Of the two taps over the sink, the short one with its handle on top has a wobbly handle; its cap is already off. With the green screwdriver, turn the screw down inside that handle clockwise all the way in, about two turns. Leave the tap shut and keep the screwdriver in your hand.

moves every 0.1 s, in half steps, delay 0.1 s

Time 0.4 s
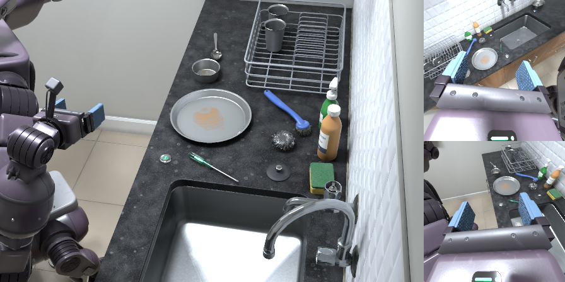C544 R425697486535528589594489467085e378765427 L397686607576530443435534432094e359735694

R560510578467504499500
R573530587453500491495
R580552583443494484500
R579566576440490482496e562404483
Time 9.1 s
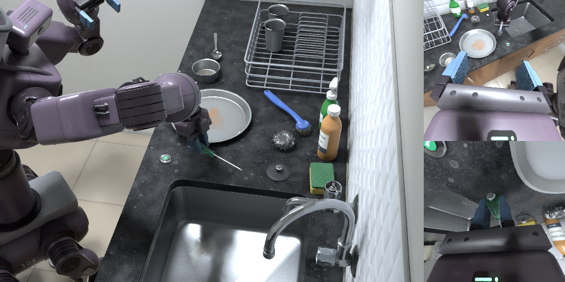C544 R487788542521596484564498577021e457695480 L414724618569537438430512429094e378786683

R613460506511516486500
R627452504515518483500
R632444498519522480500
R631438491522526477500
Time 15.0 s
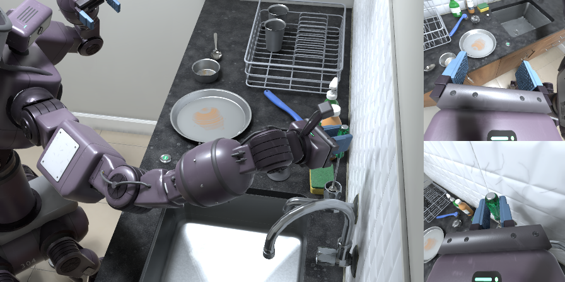C544 R563698457586526545547500412021e450732452 L414724618569537438430512429094e378786683

R501506498499510502500
R501508498499522502500
R502510496499532502500
R501510494499538502500
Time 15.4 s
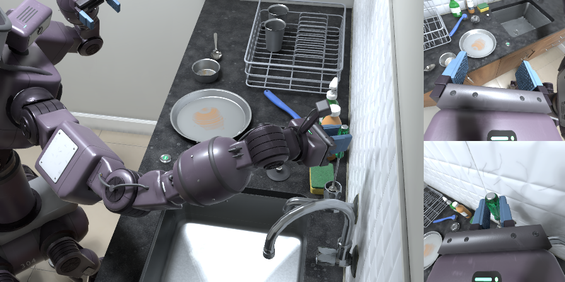C544 R563698457591525534535499406021e448734449 L414724619569537438430512429094e378786683

R501510494501540503500
R502510492499540502500
R501510494499542502500
R502510492498542504500
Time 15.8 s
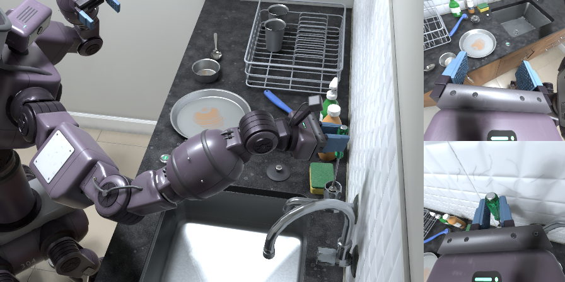C544 R562698457597524509509500400021e445734446 L413724619569537438430512429094e377786683

R502510492498542504500
R502510492500540504500
R502510492498542504500
R501510494498542504500
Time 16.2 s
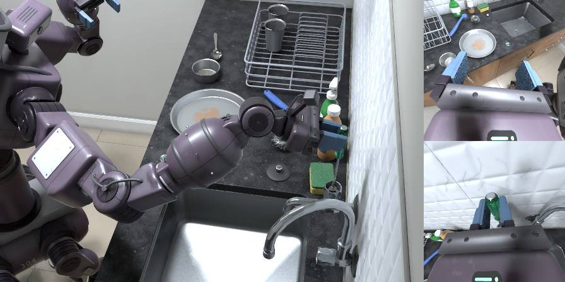C544 R563699457595525480479501402021e445731447 L414724619569537438430512429094e378786683

R501510494498542504500
R502512492498540504500
R500510491498542504500
R500510491498542504500
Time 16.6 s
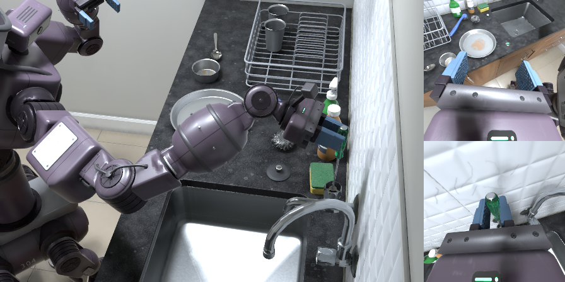C544 R562699457588525459457501410021e447725450 L413724619569537438430512429094e378786683

R502512492498542504500
R500512491498542504500
R500510491498542504500
R500510491498542504500
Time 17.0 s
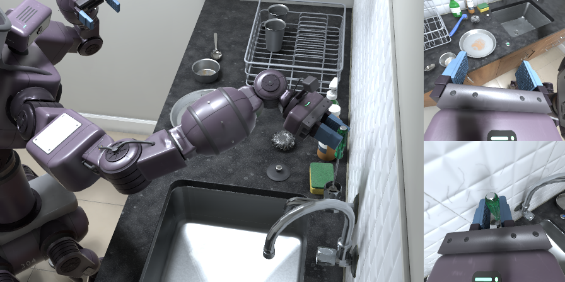C544 R562699457573525437434502424021e451714457 L413724619569537438430512429094e378786683

R500512491498542504500
R498512490498542504500
R498510490498542504500
R498510490497542505500
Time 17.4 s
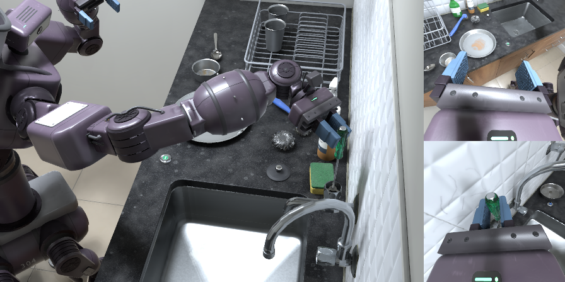C544 R562699457551526418415502448021e455702470 L413724619569537438430512429094e378786683

R498510490497540505500
R500510491498530504500
R500510491498516504500
hold
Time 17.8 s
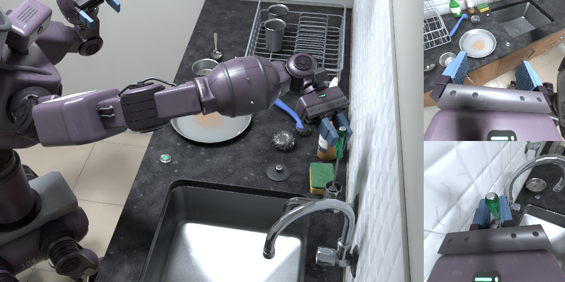C544 R562700457537527411407502462021e460698483 L413724619569537438430512429094e378786683

hold
hold
R501498494
R501490494497500505500
R501488494496488503500
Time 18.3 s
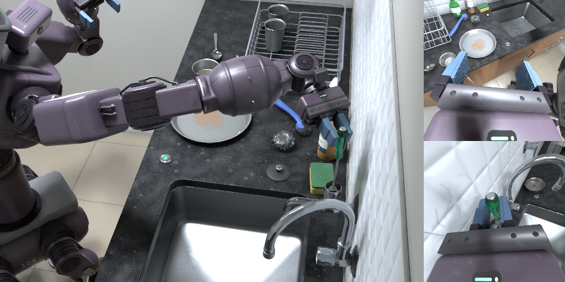C544 R563699456537527411407501462021e460698483 L414724618569537438430512429094e378786683

R500490496497472501500
R502498496500452500500
R505502503502436501500
R506506505500426500500
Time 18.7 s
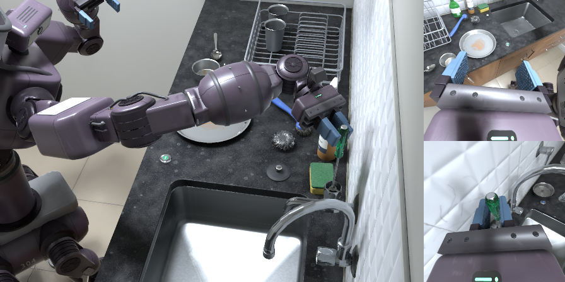C544 R562697456560527425422500438021e453704465 L414724618569537438430512429094e378786683

R506502505500416500500e469634400
R505500504500408500500e470624425
R502496501501412498500
R502498501501420498500
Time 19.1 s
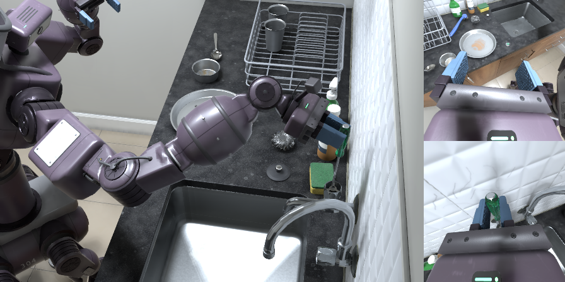C544 R563697457592527471470500405021e447728450 L413724618569537438430512429094e377786683

R505502504501426498500
R502500505501428498500
R500500504500430500500
R500500504500434500500
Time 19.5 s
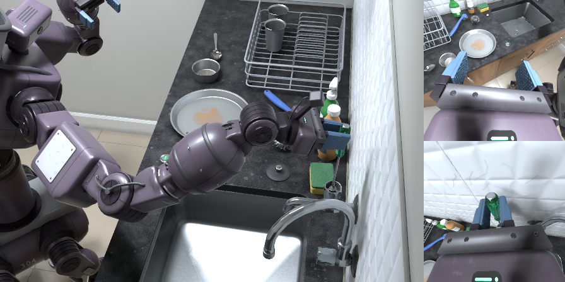C544 R563697457595527517518500402021e447734448 L414724618569537438430512429094e377786683

R501500507500444500500
R499498506501458498500
R498498504499476497500
hold
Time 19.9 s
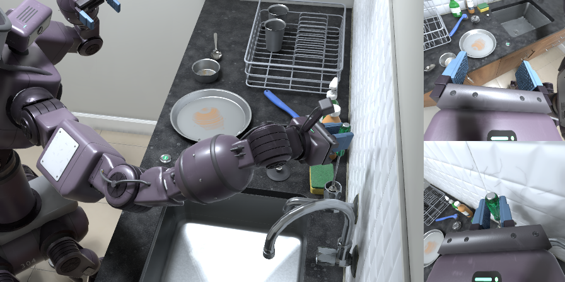C544 R563696457586526544546500411021e451730452 L414724618569537438430512429094e377786683

hold
hold
hold
R500502500
R502506501
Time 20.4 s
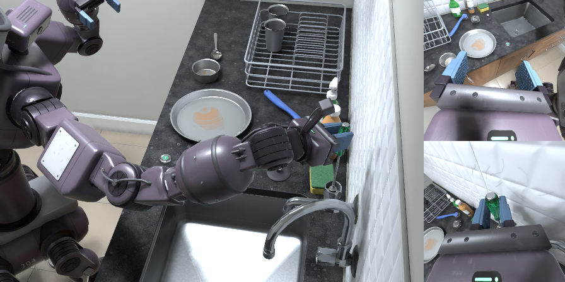C544 R563696457586526545546500411021e451730452 L414724618569537438430512429094e377786683

R502510501
R502512501500504500500
R500512500500508500500
R501510498500514500500
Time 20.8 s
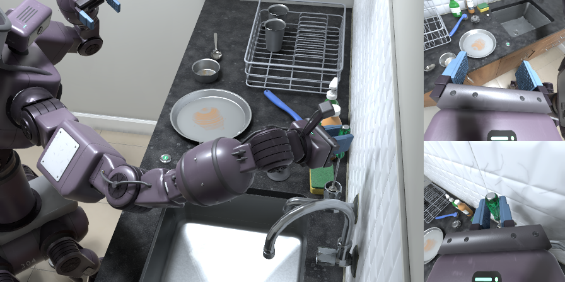C544 R563698457587526542544499410021e450732451 L414724618569537438430512429094e377786683

R501512498501522503500
R502512496501532503500
R503512495501540503500
R504512493501544503500
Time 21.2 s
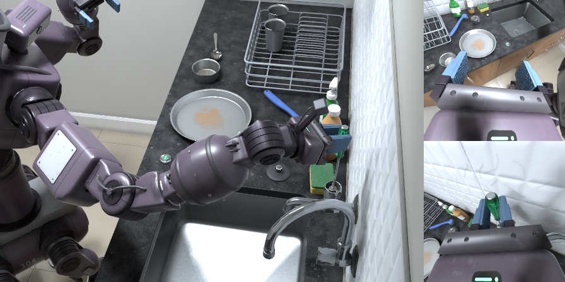C544 R563698457594525525526500403021e447735448 L413724619569537438430512429094e377786683

R504512493500544504500
R504512493500544504500
R504512493500544504500
R502512492499544502500
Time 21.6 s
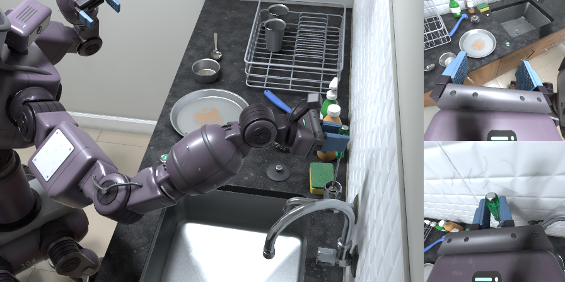C544 R563698457597525498498500400021e445733447 L413724619569537438430512429094e377786683

R502512492499544502500
R502512492498544504500
R504512493498544504500
R504512493498544504500
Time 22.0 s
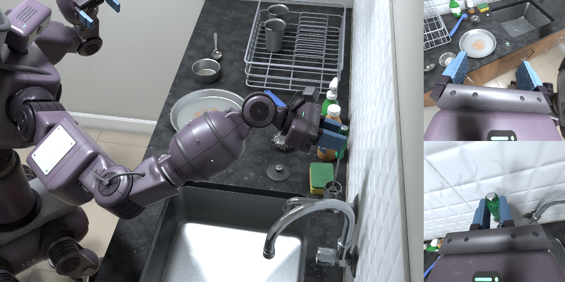C544 R563699457592525471470500405021e446728449 L413724619569537438430512429094e377786683

R502512492499544502500
R502512492499544502500
R502512492499544502500
R502512492501544503500
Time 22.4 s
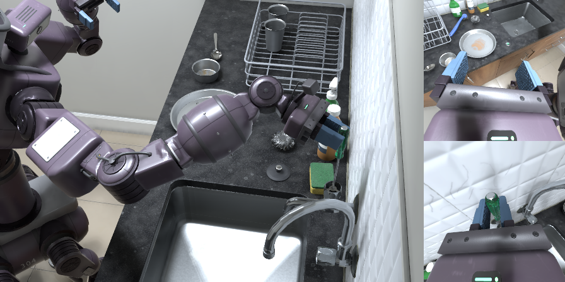C544 R563699457580525446444501417021e449718454 L413724619569537438430512429094e377786683

R500512491501544503500
R500512491499544502500
R500512491498544504500
R500512491498546504500
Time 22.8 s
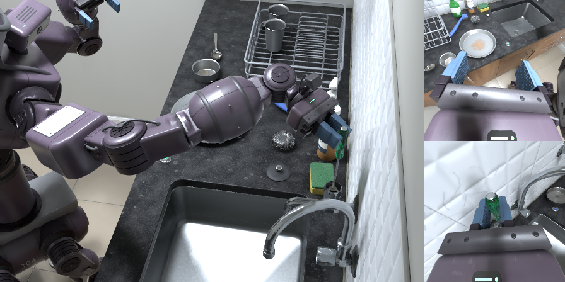C544 R563699457562525426423501436021e453705465 L413724619569537438430512429094e377786683

R498512490498546504500
R498512490498544504500
R498512490498536504500
hold
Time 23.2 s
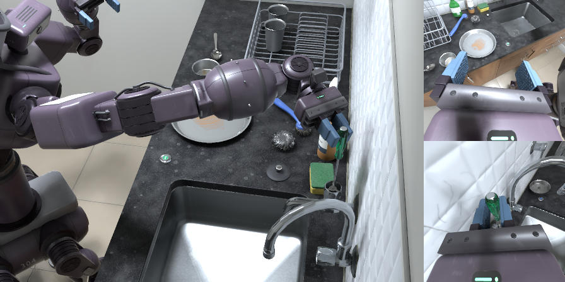C544 R563700457539526412408502460021e459698482 L413724619569537438430512429094e377786683

hold
hold
hold
R501500494
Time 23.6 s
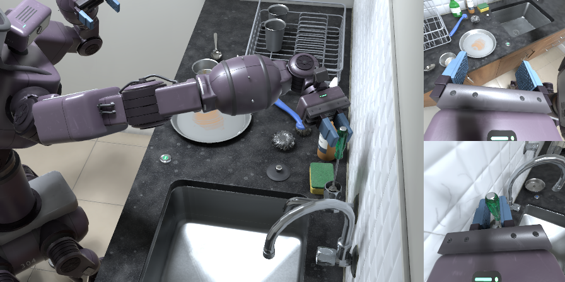C544 R562700457537526411408502462021e460698483 L413724619569537438430512429094e377786683

R502488492498500504500
R501486494498488504500
R499490497496474500500e473514433
R500500500498454499500e462544390
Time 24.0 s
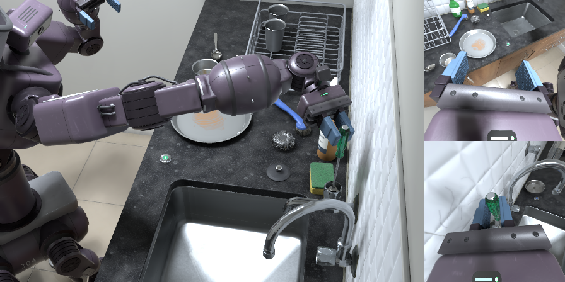C544 R562697456547525415412500452021e458698478 L413724618569537438430512429094e378786683

R505504503500440500500
R505502503502430501500
R503498504502418501500
R505500504500408500500
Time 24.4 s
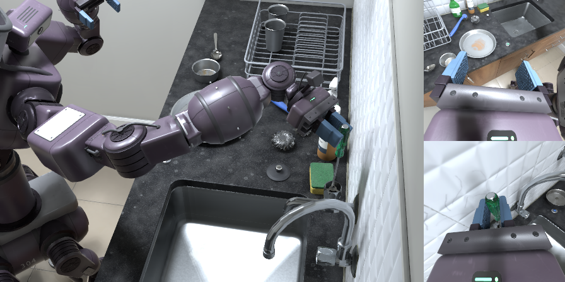C544 R563697456577527442440500420021e450716456 L413724618569537438430512429094e378786683

R505502503501410498500
R504500502501418498500
R501498503501426498500
R501502503501428498500
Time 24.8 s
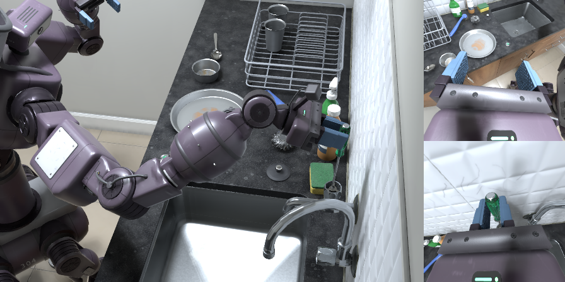C544 R563696457596526493493500400021e447733448 L414724618569537438430512429094e378786683

R503504504500430500500
R502502505500432500500
R499498506501442498500
R499498506501456498500
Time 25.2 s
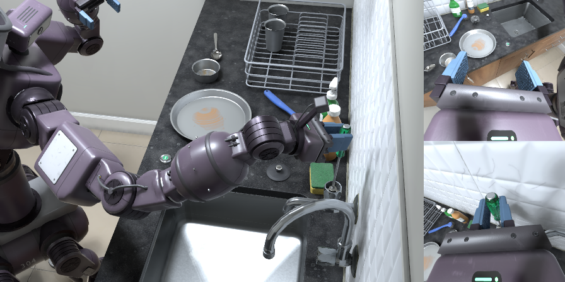C544 R563697457590525535536501407021e449733451 L414724618569537438430512429094e378786683

R500500504498474499500
hold
hold
hold
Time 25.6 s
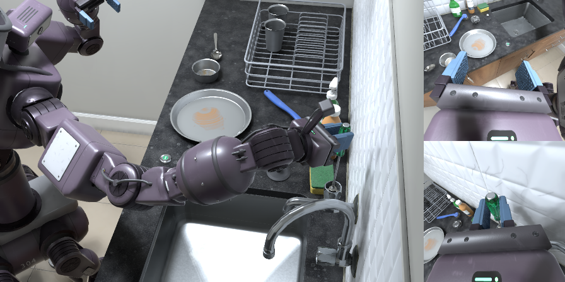C544 R563696457586525545547500412021e451731452 L414724618569537438430512429094e378786683

hold
hold
hold
R500502500
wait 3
R501500503
hold
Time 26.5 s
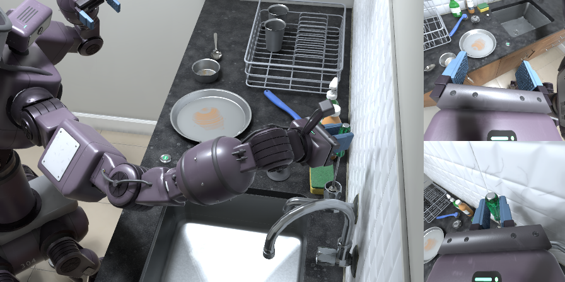C544 R563697457586525545547500411021e451731452 L414724618569537438430512429094e378786683

hold
R502500501
hold
hold
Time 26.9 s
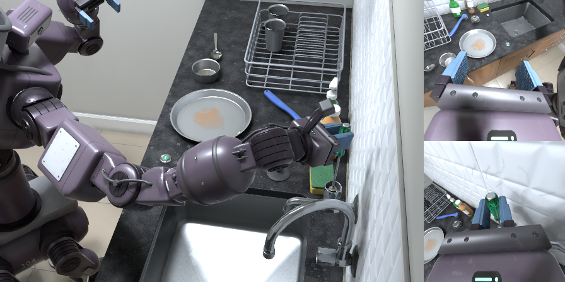C544 R563697457586525545546500411021e451730453 L414724618569537438430512429094e378786683

hold
R500502500
R500506500
R500510500
R500512500500504500500
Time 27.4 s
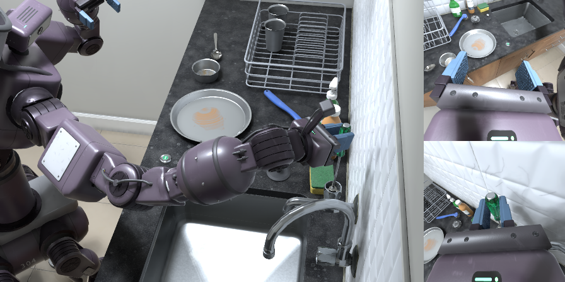C544 R563698457586525545547500411021e451731452 L414724618569537438430512429094e378786683

R500510500500510500500
R500510500501514498500
R502512496502522501500
R503512495502532501500
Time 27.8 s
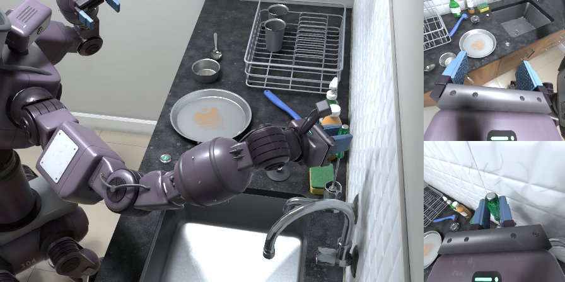C544 R563698457591524534536499407021e449734450 L413724618569537438430512429094e377786683

R504512495501540503500
R504512495501542503500
R505512494501544503500
R504510493501544503500
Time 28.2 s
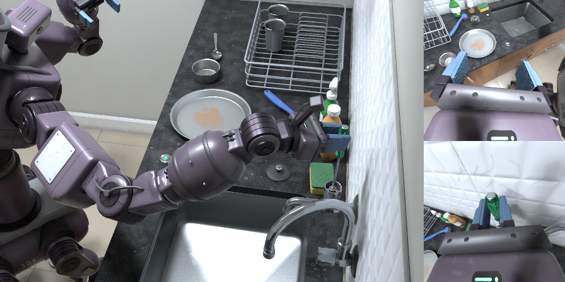C544 R563698458596524512512500401021e445735447 L413724619569537438430512429094e377786683

R504512493501544503500
R504510493499544502500
R503510495499544502500
R503512495499544502500
